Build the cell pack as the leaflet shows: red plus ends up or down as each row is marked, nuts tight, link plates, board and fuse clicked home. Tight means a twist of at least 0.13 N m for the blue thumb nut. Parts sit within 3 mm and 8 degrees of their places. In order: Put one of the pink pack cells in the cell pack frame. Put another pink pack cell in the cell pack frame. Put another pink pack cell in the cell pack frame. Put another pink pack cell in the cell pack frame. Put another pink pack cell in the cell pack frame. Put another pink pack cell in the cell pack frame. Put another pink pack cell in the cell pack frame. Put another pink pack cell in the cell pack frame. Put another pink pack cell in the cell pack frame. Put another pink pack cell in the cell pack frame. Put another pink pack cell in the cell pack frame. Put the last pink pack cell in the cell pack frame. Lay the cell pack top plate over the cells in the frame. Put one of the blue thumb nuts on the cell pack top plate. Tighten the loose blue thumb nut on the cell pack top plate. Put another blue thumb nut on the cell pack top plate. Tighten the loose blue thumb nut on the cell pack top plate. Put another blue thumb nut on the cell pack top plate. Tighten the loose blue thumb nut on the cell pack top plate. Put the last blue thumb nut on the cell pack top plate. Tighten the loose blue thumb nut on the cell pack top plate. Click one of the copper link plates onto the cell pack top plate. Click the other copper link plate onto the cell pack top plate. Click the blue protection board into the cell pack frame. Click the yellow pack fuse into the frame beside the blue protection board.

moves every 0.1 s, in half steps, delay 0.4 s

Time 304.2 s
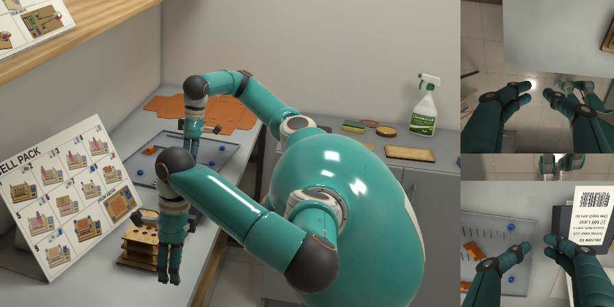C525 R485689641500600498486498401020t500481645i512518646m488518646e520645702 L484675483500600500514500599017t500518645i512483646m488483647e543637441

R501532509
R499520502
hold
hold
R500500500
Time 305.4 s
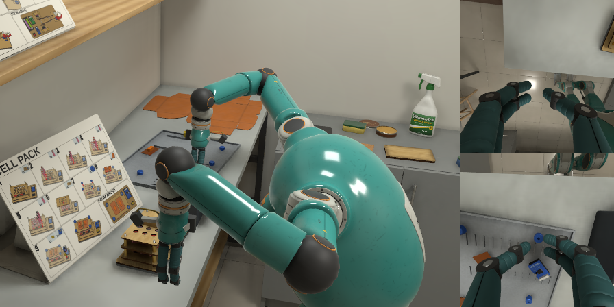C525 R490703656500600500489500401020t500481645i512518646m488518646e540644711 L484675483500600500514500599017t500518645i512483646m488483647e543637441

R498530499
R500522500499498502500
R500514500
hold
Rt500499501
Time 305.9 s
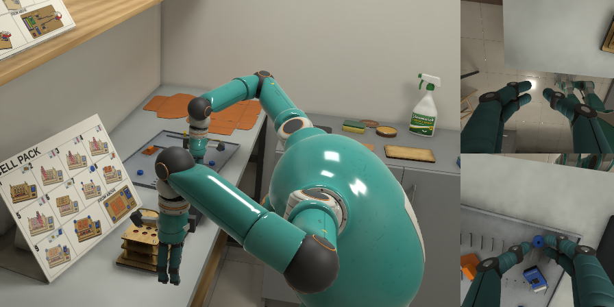C525 R488711656501600500498500400020t500481645i512518646m488518646e538647711 L484675483500600500514500599017t500518645i512483646m488483647e543637441

Ri500501501m500501500
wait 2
R500502500t500504500i500496500m500496500
R500496500
R500496500i500495500
R500496500t500504500i500495500m500495500
Rt500499500i500501500
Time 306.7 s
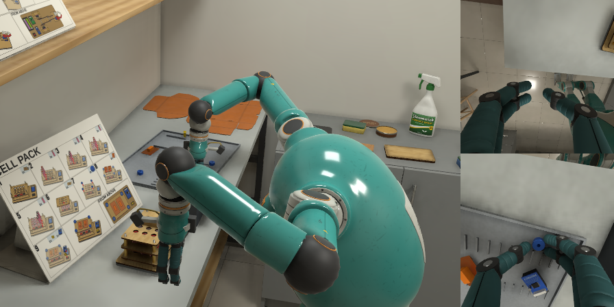C525 R488713656500600500498500400020t500481645i512518646m488519646e538648711 L484675482500600500514500599017t500518645i512483646m488483647e543637441

Ri500501500m500495500
Rm500495500
Rm500495500
Rm500495500
Ri500499500m500499500
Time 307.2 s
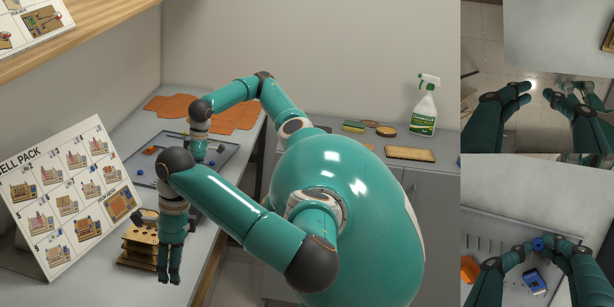C525 R488712656500600500498500400013t500484646i512516647m488512646e538647711 L484675483500600500514500599017t500518645i512483646m488483647e543637441

Rt500504499i500496499m500498499
hold
Rt500505499m500497499
Ri500496499m500497499
Rt500505498i500495498m500496498
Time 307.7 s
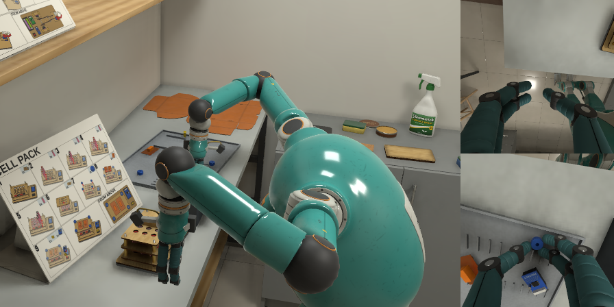C525 R488712656500600500498500400013t500482645i512516647m488508647e538647711 L484675483500600500514500599017t500518645i512483646m488483647e543637441

Rt500506498
Ri500494498
R500498500m500497499
R500490500
R499476497500496500500
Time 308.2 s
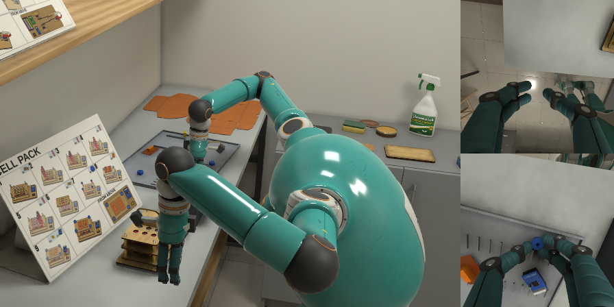C525 R488712656500600500498500400010t500484645i512515647m488507646e538647711 L484675483500600500514500599017t500518645i512483646m488483647e543637441

R497452482500482500500
R495432465503466499500
R489418444503446499500
R487416424500430500500t500506498
R485432409500422500500t500507497i500493498
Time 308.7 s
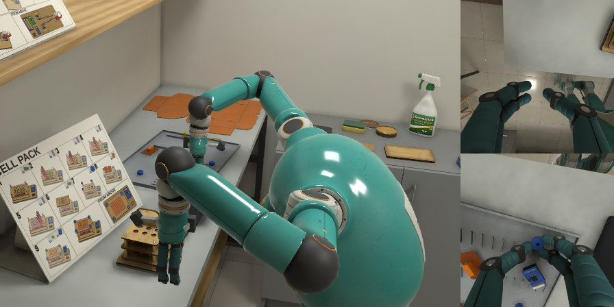C525 R488708655500600500501500400009t500484645i512514647m488506646e538647711 L484675483500600500514500599017t500518645i512483646m488483647e543637441

R483452398502420501500t500508497m500496499
R480474386502418501500i500492498e393494415
R479490377500420500500t500505498i500494498m500498499e408472407
R478498373500420500500e418474402
R479500376500420500500t500506498m500497499e425486394
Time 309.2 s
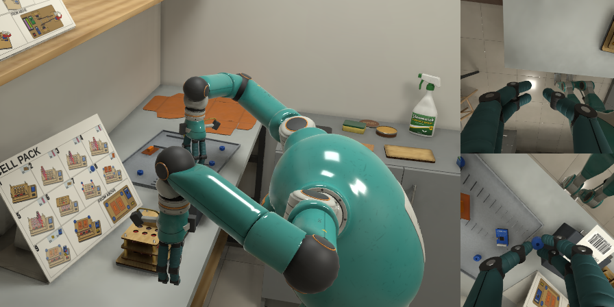C525 R484688636500600500557500418009t500485645i512515647m488506646e520648703 L484675483500600500514500599017t500518645i512483646m488483647e543637441

R479500376500418500500t500507498i500493498e437482389
R478500375499418502500t500508497i500492497m500496498e448488388
R478500375499420502500e456496383
R479500376500420500500e464504377
R478498375499418502500e476502374
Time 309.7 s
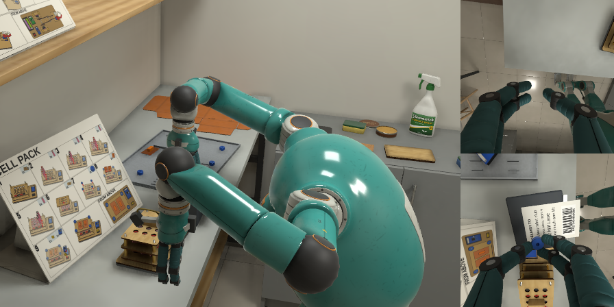C525 R478686602501600501598499480009t500485645i512515647m488507646e495644676 L484675483500600500514500599017t500518645i512483646m488483647e543637441

R478500375499418502500e487504378
R478500375497420501500e498504377
R480502382497424501500e508502385
R483506404499438502500
R486512432499454502500
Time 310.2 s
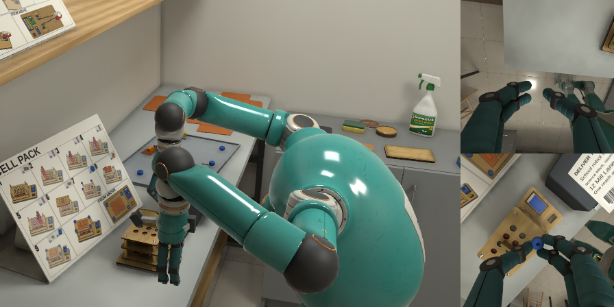C525 R472686568500600501584499554008t500485645i512514647m488506646e483642643 L484675483500600500514500599017t500518645i512483646m488483647e543637441

R489512463497474501500
R494512485t500507497m500498499
Rt500506498i500493497m500499500
R500502500t500505498
hold
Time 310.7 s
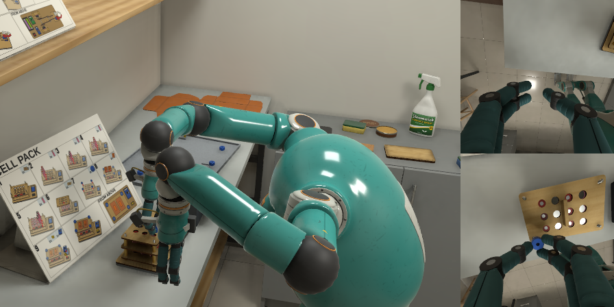C525 R468688543500600501541499591008t500485645i512514647m488506646e485643614 L484675482500600500514500599017t500518645i512483646m488483647e543637441

hold
hold
R502504501
R503508499
R503512499
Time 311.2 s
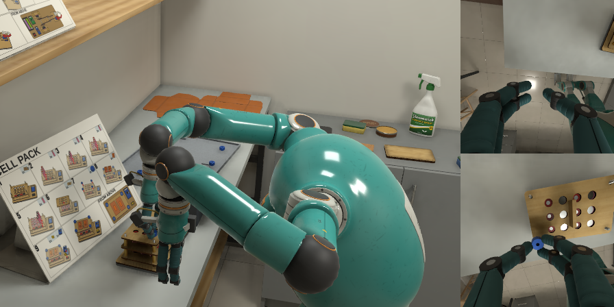C525 R467689542500600500540500592009t500485645i512514646m488507646e486644613 L484675483500600500514500599017t500518645i512483646m488483647e543637441

R504512499
R502512501
R500510500
R500508500
R500506500
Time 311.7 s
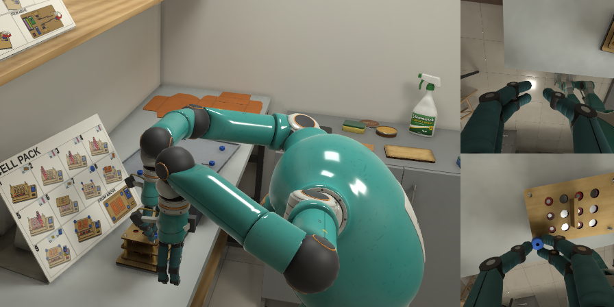C525 R468691542500600500540500592009t500485645i512514646m488507646e485645613 L484675483500600500514500599017t500518645i512483646m488483647e543637441

Ri500495499
hold
R500504500t500508497i500494498m500498499
Rt500509497i500493498m500497499
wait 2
R500502500500516500500t500512495i500491497m500496499
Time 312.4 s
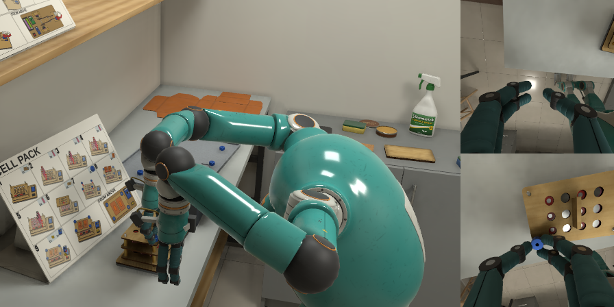C525 R468693542500600500540500592009t500484645i512514646m488506646e485646613 L484675483500600500514500599017t500518645i512483646m488483647e543637441

R500502500500538500500
R498504499498570499500e500496500
R498504499498600499500t500512495
R498502499498614499500
R496502501499616497500e501496498
R497502501499616497500
R497502501500616500500e503488499
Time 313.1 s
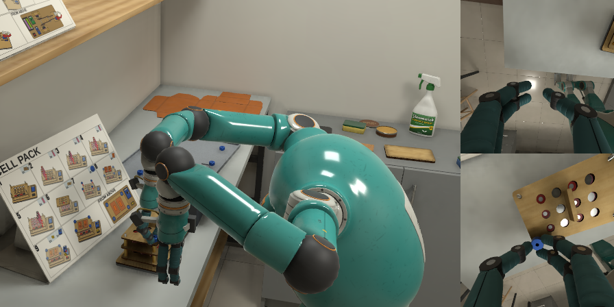C525 R468693541500600500564500577008t500485645i512514646m488505646e485646613 L484675483500600500514500599017t500518645i512483646m488483647e543637441

R497502501500616500500
R497504503498616499500
R499504504498616499500
R499502504498616499500e500492506
R499502504498614499500
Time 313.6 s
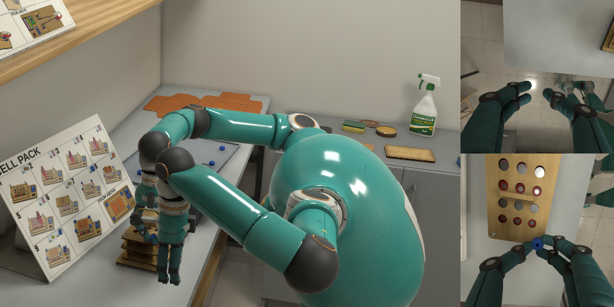C525 R467693541500600500598500481007t500485645i512514646m488505646e486644613 L484675483500600500514500599017t500518645i512483646m488483647e543637441

R501502504499616497500
R501502503501616498500e503488503
R501504503500614500500
R503502503498614499500
R503502503498616499500e499490504
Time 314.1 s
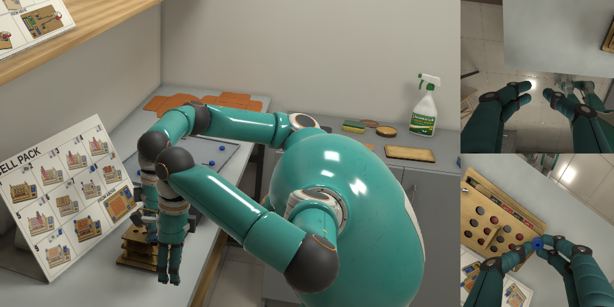C525 R466693542500600500530500404007t500485645i512514646m488505646e486643614 L484675483500600500514500599017t500518645i512483646m488483647e543637441

R504504501499616497500
R504504501498616499500e504484501
R504502501500614500500
R503502499501614498500
R503504499499616497500
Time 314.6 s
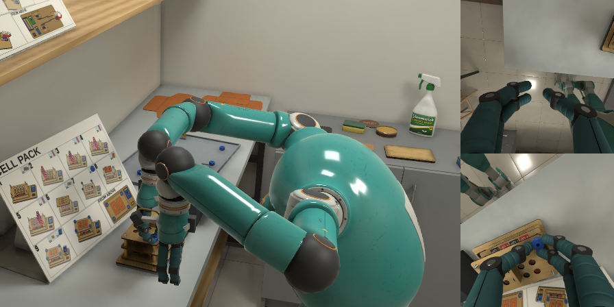C525 R467693543500600500430500429007t500485645i512514646m488505646e486640615 L484675483500600500514500599017t500518645i512483646m488483647e543637441

R503504499498616499500e504484499
R503504499500616500500
R503504499500616500500
R501504498498616499500e506482494
R501504498498608499500i500489496m500496498
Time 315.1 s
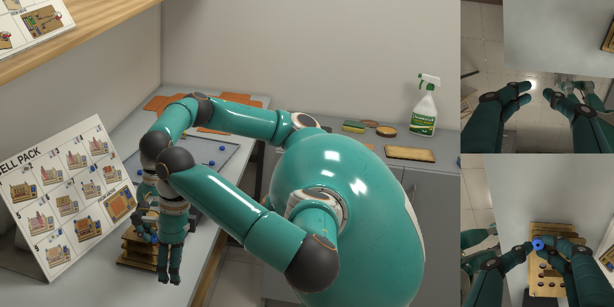C525 R468693543500600500404500528007t500486645i512514646m488505646e487637615 L484675483500600500514500599017t500518645i512483646m488483647e543637441

R500502500501566498500
R499502502501524498500
hold
hold
R499502502500486500500t500509496i500492497m500498499
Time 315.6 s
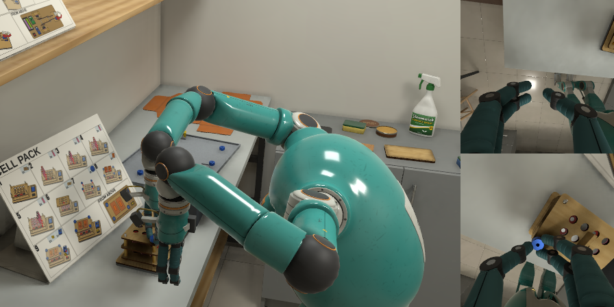C525 R468693542499600500478500598007t500485645i512514646m488505646e489632614 L484675483500600500514500599017t500518645i512483646m488483647e543637441

R497500501500466500500t500503499i500497499m500499500
R495498503500432500500t500499500i500501500m500501500
R494498500502402501500t500498500i500502500m500502500e496514499
R494498500502386501500t500498500i500503500m500503500
R496498499499384502500e494514500
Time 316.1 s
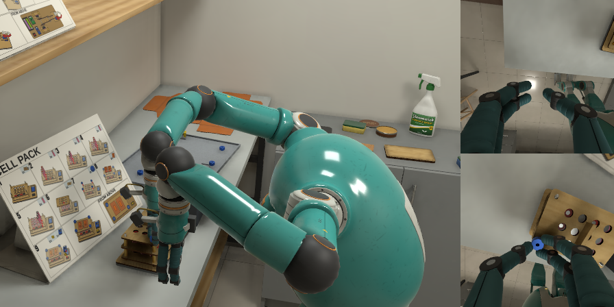C525 R468693542500600500485500599007t500485645i512514646m488505646e489632614 L484675483500600500514500599017t500518645i512483646m488483647e543637441

R496498499499384502500t500499500m500502500
R497498497500384500500t500501500i500499500m500502500e497512501
R499500496500382500500
R499498497502382501500e498512499
R499498496502382501500t500502500i500499500
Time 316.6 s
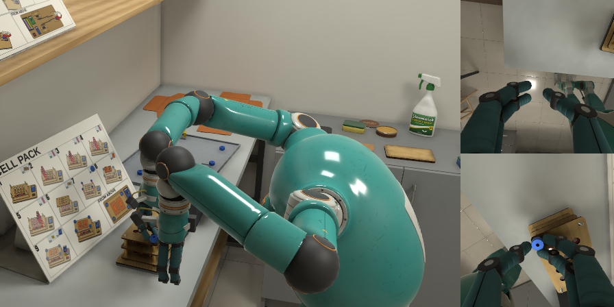C525 R468693543500600500415500553013t500482645i512517646m488507646e487636614 L484675483500600500514500599017t500518645i512483646m488483647e543637441

R501500496500384500500t500502499e497510497
R501500496500384500500
R503500497500382500500
R503500497500382500500e499504497
R503500497502382501500
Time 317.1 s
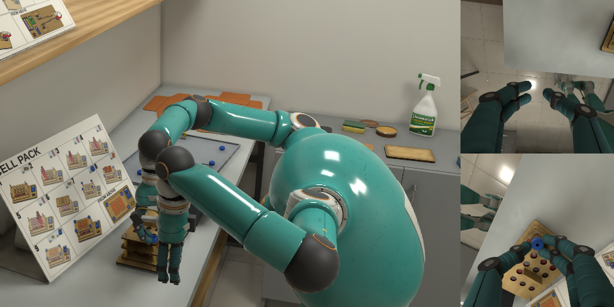C525 R467692543500600501413501450013t500483645i512516646m488509646e486639614 L484675483500600500514500599017t500518645i512483646m488483647e543637441

R505498497502382501500
R504500499502384501500
R504500499500384500500t500502500m500499500e498506499
R504500499502382501500
R504500501502382501500
